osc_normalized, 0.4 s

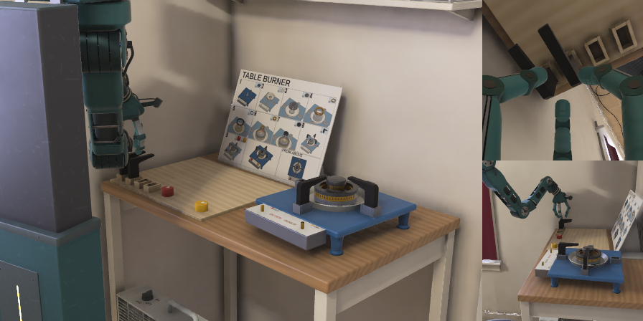R 499 293 112, 12 -3 -99, -96 -25 -11, 40, tips 0 -28 153, 25 14 152, -25 14 152. Base. Camera -923 -949 646, 81 50 -29, 52 -85 0

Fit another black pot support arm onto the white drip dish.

[0.004, -0.003, -0.022, 0.000, 0.000, 0.000, 0.45, 0.000, 0.000, 0.000, 0.000, 0.000, 0.000, 0.000, 0.000, 0.000, 0.000, 0.000, 0.000]
